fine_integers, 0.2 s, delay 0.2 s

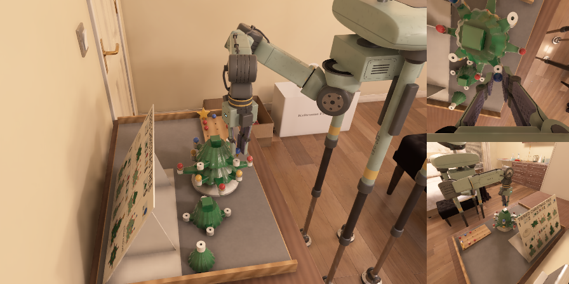R 605 168 187, 0 0 -100, -97 -25 0, 17. Base. Camera 798 901 756, -13 -80 -59, -99 16 0
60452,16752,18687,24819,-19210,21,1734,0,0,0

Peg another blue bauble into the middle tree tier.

60532,16582,17292,24821,-19208,22,1171,-18,-22,-2
